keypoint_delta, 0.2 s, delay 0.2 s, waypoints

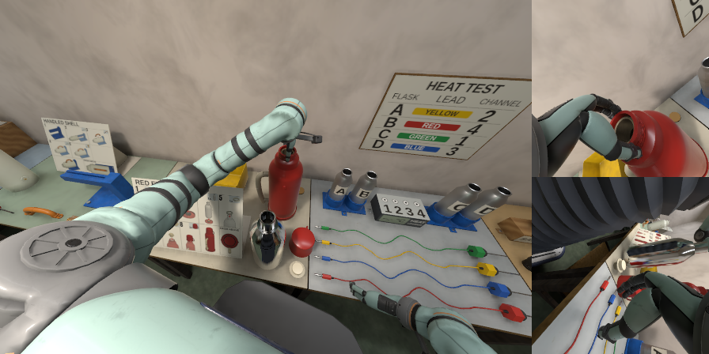R 297 641 100, 15 87 46, -95 0 31, 60, tips 12 3 104, 18 76 106, 4 76 106. L 68 388 460, 1 100 0, -9 0 -100, 52, tips 13 -7 105, 20 -71 105, 4 -71 105. Base. Head 23 46. Camera 744, -1 74 67, 100 1 0

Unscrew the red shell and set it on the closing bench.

R501500501502500498493500500t500500500i500499500m499500500 L500500501499500504498501494t500501500i500500500m500499500 B500500499
